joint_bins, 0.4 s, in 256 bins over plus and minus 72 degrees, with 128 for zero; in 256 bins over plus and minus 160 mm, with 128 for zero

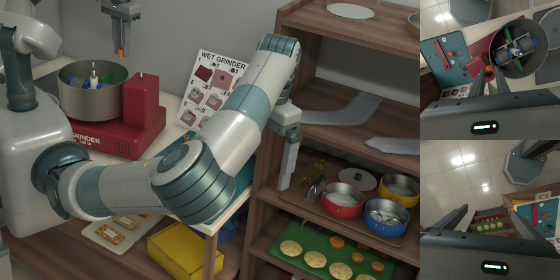R joints -2 121 29 108 -51 102 -149, 400 -451 386, 0 0 -100, 0 100 0, 128. L joints 135 54 -103 108 -58 104 -109, 482 318 348, 0 -1 -100, -28 96 -1, 26. Torso joints 625. Base. Camera -260 -1080 1012, 54 66 -53, 80 -60 7

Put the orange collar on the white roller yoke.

128 128 128 128 128 128 128 255 133 143 128 130 125 139 117 23 128 128 128 128
